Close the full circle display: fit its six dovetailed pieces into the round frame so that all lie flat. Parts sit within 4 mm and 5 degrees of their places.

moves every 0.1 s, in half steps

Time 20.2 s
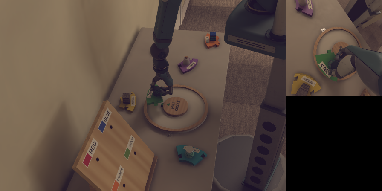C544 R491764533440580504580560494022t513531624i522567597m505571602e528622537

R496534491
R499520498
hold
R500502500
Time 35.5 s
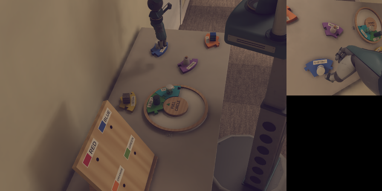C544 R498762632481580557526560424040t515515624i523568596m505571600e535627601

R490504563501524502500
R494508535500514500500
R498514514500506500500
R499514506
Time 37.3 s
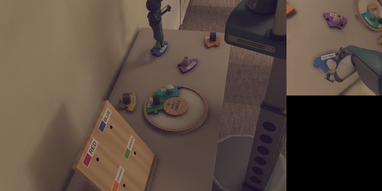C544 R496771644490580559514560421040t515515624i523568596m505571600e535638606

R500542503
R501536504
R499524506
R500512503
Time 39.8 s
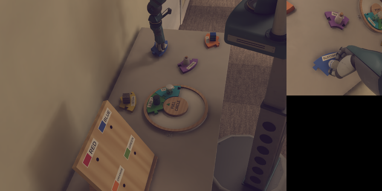C544 R497772641487580559518560422023t513533623i523570596m504573601e535640606

R527416422500474500500
R534424399500466500500
R539450385500460500500
R540474380499458498500
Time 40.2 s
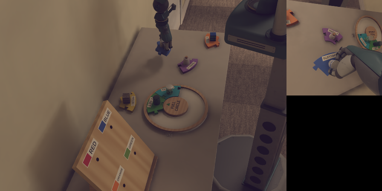C544 R504759620472580554536561429023t513533623i523570596m504573601e536620596

R541492379499458498500
R540498377500456500500
R541500379500456500500
R541500379499456498500
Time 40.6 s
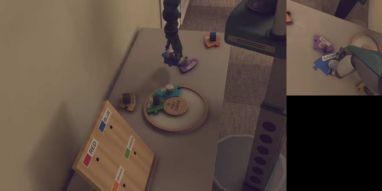C544 R511758595457580543556561443023t513533623i523570596m504573601e533613583

R540500380499458498500
R540500380500458500500
R540500380500456500500
R540500380500456500500
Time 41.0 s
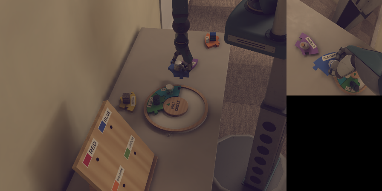C544 R518758573448580530569560460023t513533623i523570596m504573601e531611565

R538500384500458500500
R536502388500460500500
R530514404500466500500
R525526424500472500500
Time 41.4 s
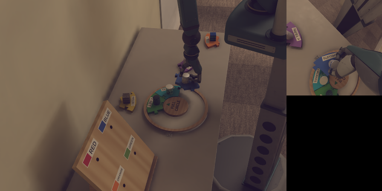C544 R526760548441580514577561482023t513533623i523570596m504573601e531612544

R514540452500482500500
R507544472500490500500
R504534489
R502518496500498500500
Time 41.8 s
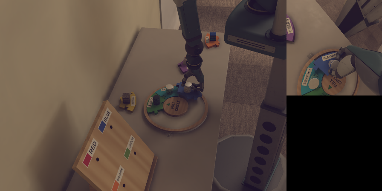C544 R527767542440580510579561487023t513533623i523570596m504573601e529620536

R501508502
hold
hold
hold
hold
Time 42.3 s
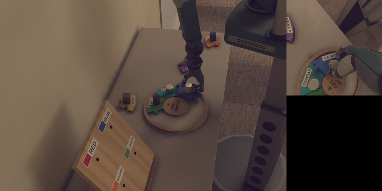C544 R527768542440580509579561487023t513533623i523570596m504573601e529621535

R500500500500502497500
R500502500
R500506500502504496500
R503512500501506494500
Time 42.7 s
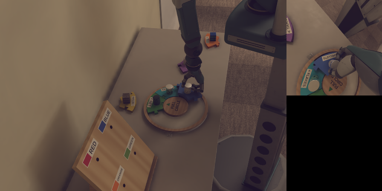C544 R527769542442581511580559486023t513533623i523570596m504573601e529622535

R503514500
R501516502
R501516502500500500500
R501516502
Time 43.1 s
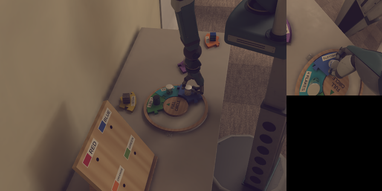C544 R527773543443581512580558485023t513533623i523570596m504573601e527625535

R500516500
R500514500500498500500
R500508500500496500500
R500504500
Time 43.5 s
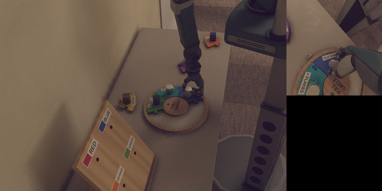C544 R527775542443582511580558487023t513533623i523569595m504573600e527628535

R500502500
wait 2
Rt505489501i500499500m500499500
Rt505487501
Rt505486501
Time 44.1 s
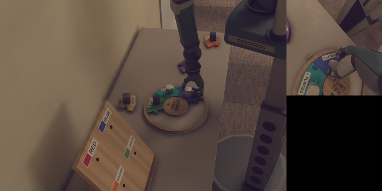C544 R527775542443582511581558487026t515529624i523569595m504572600e526628535

R500502500t501487500i500501500m500501500
Rt498492500
Rt497496500
hold
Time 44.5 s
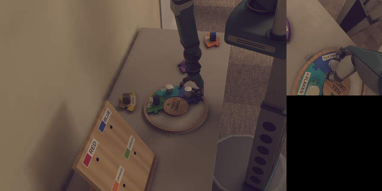C544 R527776542443582511580558487041t517515624i523569595m504572600e526628535

hold
hold
R503498500
R504492499
R506474501
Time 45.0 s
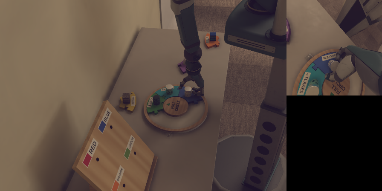C544 R528775542443581511580558487041t516515624i523569595m504573600e527628535

R505454504
R504440512500504500500
R503438528500510500500
R503458553500520500500
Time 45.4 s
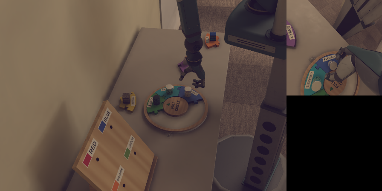C544 R529764545443581513580558484041t516515624i523569595m504573600e530617538

R503480580498528501500
R504496605500536503500
R505498619500542503500
R508500627500544500500
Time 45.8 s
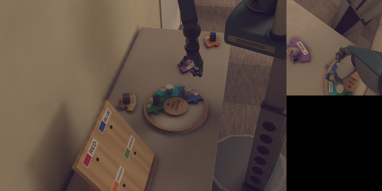C544 R529762565447581526573559466041t516515624i523569595m504573600e529614558

R508500627501546502500
R507500625500546503500
R504500622501544502500
R502500606501536502500
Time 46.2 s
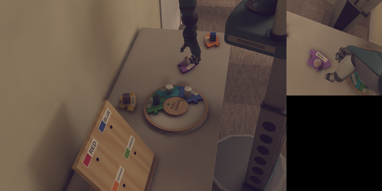C544 R531761594458580542557559443041t516515624i523569595m504573600e533614583

R502502586501530502500
R502506556501520502500
R500510530501512502500
R501512512
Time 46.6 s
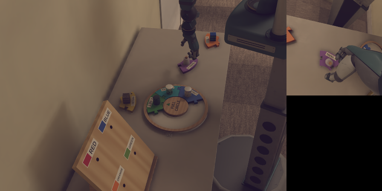C544 R532763605463580548549560437041t516515624i523569595m504573600e537615594

R500512503500502500500
R500510500
hold
hold
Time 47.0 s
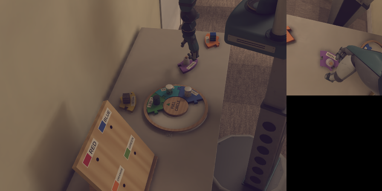C544 R532765605463580548549560437041t516515624i523569595m504573600e536617595

R500500500
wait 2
R500502500
R500508500
R500518500
R499530498
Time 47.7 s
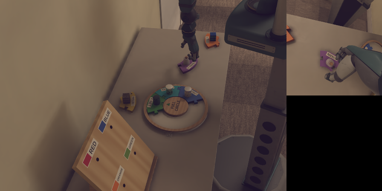C544 R532766605463580548549560437041t516515624i523569595m504573600e536619595

R497538500
R500544500
R500542503
R498536504
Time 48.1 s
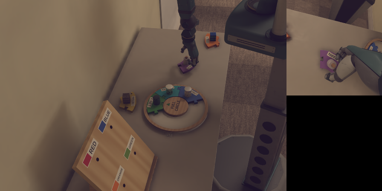C544 R532775605464580548549560437041t516515624i523569595m504573600e533627597

R496522505
R498512504
hold
R500502500
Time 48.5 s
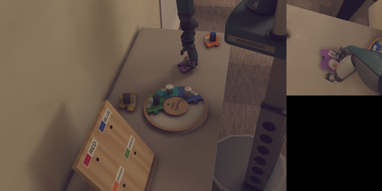C544 R531778606463580548549560437041t516515624i523569595m504573600e532631598

hold
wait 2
Rt498509500
Rt498512500
Rt499515498
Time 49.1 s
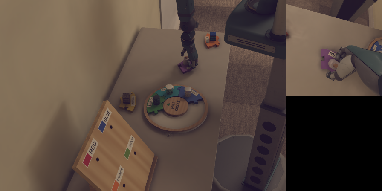C544 R531778606463580548549560437033t514523625i523569595m504573600e532631597

Rt501515497
Rt502515497
Rt502513497
Rt502512497
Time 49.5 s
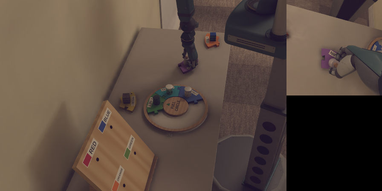C544 R531778606463580548549560437019t515537622i523570595m504573600e532631598

Rt502513496
Rt501513496
Rt500513496i500499500m500499500
Rt500513495
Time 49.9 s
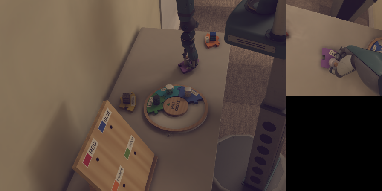C544 R531778606463580548549560437018t516539622i523571595m504574600e532630597

hold
R500500500
R499492496
R499480488500498500500
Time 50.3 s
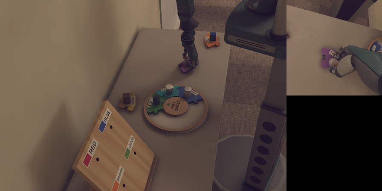C544 R531777605463580548549560437018t515539622i523571595m504574600e532630597

R500452467500494500500
R501424444500492500500
R503408415500488500500
R504412392500484500500
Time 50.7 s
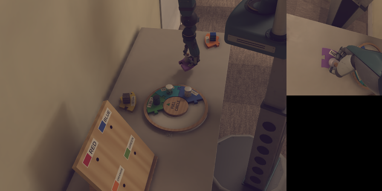C544 R531764595461580546552560439018t515539622i523571595m504574600e533617586

R503434378500480500500
R504462372500478500500
R504484369500478500500
R503496368500480500500
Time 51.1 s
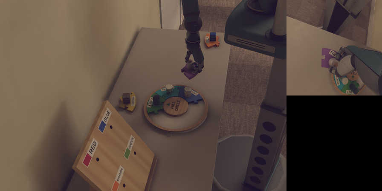C544 R532754566454580539561560448018t515539622i523571595m504574600e533607561

R503500368500480500500
R503502368500478500500
R502506370500478500500
R503514375500480500500
